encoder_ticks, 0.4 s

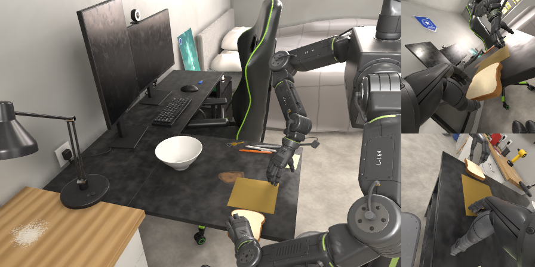R joints 70 21 -125 121 15 -54 77, 288 28 17, -7 -5 -100, 58 81 -8, 81, tips 13 -10 103, 18 89 104, 3 90 105, -11 90 102, -24 88 86. L joints -4 65 -31 79 158 -55 -121, 383 334 27, 24 -50 -83, -39 74 -55, 48, tips 12 -9 104, 18 -69 105, 3 -70 105, -10 -70 102, -23 -72 92. Torso joints 738. Camera 248 959 772, 30 -80 -52, -95 -31 -7
2839,2289,630,3421,2220,1438,2926,81,13,-10,103,18,89,104,3,90,105,-11,90,102,-24,88,86,2003,2792,1692,2951,3850,1428,671,48,12,-9,104,18,-69,105,3,-70,105,-10,-70,102,-23,-72,92,738

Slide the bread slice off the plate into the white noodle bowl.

2842,2281,626,3408,2244,1448,2918,81,13,-10,103,18,89,104,5,92,106,-11,90,102,-24,88,86,1910,2605,1885,2815,3877,1309,577,48,12,-9,105,18,-70,105,3,-70,105,-10,-70,102,-23,-72,92,737
